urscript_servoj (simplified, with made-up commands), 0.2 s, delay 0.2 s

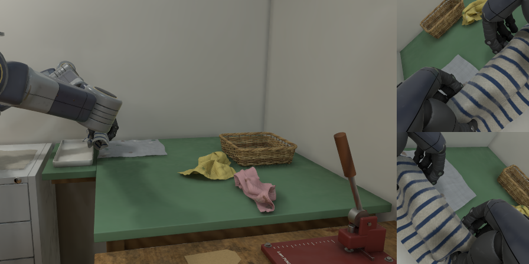R joints -23 72 -70 63 28 -86 79, 499 215 97, 3 8 -100, 100 3 4, 26, tips 15 28 124, 21 72 126, 4 66 124, -12 63 122, -28 65 109. L joints 62 60 -57 75 78 -81 -36, 543 342 97, -3 -9 -100, -79 62 -3, 35, tips 17 -24 124, 20 -77 125, 4 -71 125, -13 -68 122, -28 -70 109. Torso joints 524. Base. Camera 2 -941 385, 60 77 -21, 79 -62 2
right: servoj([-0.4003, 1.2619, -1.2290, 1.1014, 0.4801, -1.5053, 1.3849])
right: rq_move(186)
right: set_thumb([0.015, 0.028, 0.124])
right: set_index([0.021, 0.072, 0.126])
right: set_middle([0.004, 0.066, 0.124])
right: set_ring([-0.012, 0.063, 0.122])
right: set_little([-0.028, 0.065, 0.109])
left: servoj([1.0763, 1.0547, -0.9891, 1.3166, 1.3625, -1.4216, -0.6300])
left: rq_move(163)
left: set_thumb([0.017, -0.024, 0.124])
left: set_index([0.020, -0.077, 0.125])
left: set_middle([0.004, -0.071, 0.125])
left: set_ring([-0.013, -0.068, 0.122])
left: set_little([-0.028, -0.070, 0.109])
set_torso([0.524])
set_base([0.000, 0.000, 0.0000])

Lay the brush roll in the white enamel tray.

right: servoj([-0.6604, 1.3508, -1.1968, 0.7004, 0.4822, -1.4138, 1.4170])
right: rq_move(225)
right: set_thumb([0.016, 0.042, 0.120])
right: set_index([0.021, 0.060, 0.123])
right: set_middle([0.004, 0.064, 0.124])
right: set_ring([-0.012, 0.064, 0.122])
left: servoj([1.0164, 1.1615, -0.9362, 1.0080, 1.4624, -1.4741, -0.9074])
left: rq_move(202)
left: set_thumb([0.016, -0.038, 0.121])
left: set_index([0.021, -0.064, 0.123])
left: set_middle([0.004, -0.067, 0.124])
left: set_little([-0.028, -0.069, 0.109])
set_base([0.000, 0.000, -0.0001])
